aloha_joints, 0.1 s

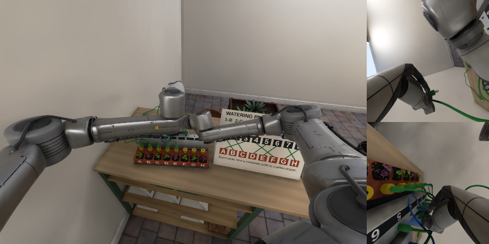R joints 53 56 -83 97 5 -5 8, 706 -141 140, 74 10 -66, -7 100 6, 0, tips 17 38 134, 18 61 136, 7 49 68, -11 47 60. L joints 79 16 -80 95 5 -78 20, 712 -141 357, 83 38 -41, -43 90 -3, 0, tips 18 -39 122, 19 -61 123, 7 -49 68, -11 -47 60. Torso joints 809. Base. Head -19 42. Camera 136 -29 714, 70 -24 -67, -32 -95 0
[1.375, 0.288, -1.402, 1.655, 0.088, -1.357, 0.349, 0.00, 0.018, -0.039, 0.122, 0.019, -0.061, 0.123, 0.007, -0.049, 0.068, -0.011, -0.047, 0.060, 0.933, 0.978, -1.448, 1.690, 0.081, -0.095, 0.140, 0.00, 0.017, 0.038, 0.134, 0.018, 0.061, 0.136, 0.007, 0.049, 0.068, -0.011, 0.047, 0.060, 0.809, 0.000, 0.000, 0.000, -0.328, 0.732]

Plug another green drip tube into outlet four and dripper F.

[1.400, 0.302, -1.371, 1.688, 0.124, -1.384, 0.324, 0.00, 0.018, -0.052, 0.116, 0.021, -0.050, 0.118, 0.007, -0.049, 0.068, -0.011, -0.047, 0.060, 0.962, 0.993, -1.463, 1.718, 0.092, -0.110, 0.153, 0.00, 0.020, 0.065, 0.123, 0.023, 0.033, 0.123, 0.007, 0.049, 0.068, -0.011, 0.047, 0.060, 0.809, 0.000, 0.000, 0.000, -0.326, 0.732]
